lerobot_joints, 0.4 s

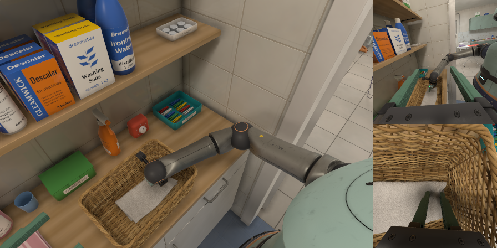R joints 78 8 -96 73 -125 87 77, 548 -66 919, 36 -28 -89, -17 -96 24, 26. L joints 35 52 14 102 -48 86 -37, 388 256 1314, 19 -98 -7, -98 -18 -4, 80. Torso joints 413. Camera 141 200 1725, 48 -49 -73, -72 -69 -1
{"right_j1.pos": 78.4, "right_j2.pos": 7.6, "right_j3.pos": -96.3, "right_j4.pos": 73.1, "right_j5.pos": -125.1, "right_j6.pos": 87.2, "right_j7.pos": 77.2, "right_grip.pos": 32, "left_j1.pos": 35.4, "left_j2.pos": 52.0, "left_j3.pos": 14.5, "left_j4.pos": 101.9, "left_j5.pos": -47.6, "left_j6.pos": 86.3, "left_j7.pos": -37.5, "left_grip.pos": 100, "t1.pos": 412.6}

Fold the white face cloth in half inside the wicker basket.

{"right_j1.pos": 78.5, "right_j2.pos": 7.6, "right_j3.pos": -96.2, "right_j4.pos": 73.2, "right_j5.pos": -125.0, "right_j6.pos": 87.4, "right_j7.pos": 77.2, "right_grip.pos": 45, "left_j1.pos": 35.4, "left_j2.pos": 52.0, "left_j3.pos": 14.5, "left_j4.pos": 101.9, "left_j5.pos": -47.6, "left_j6.pos": 86.3, "left_j7.pos": -37.5, "left_grip.pos": 100, "t1.pos": 412.6}
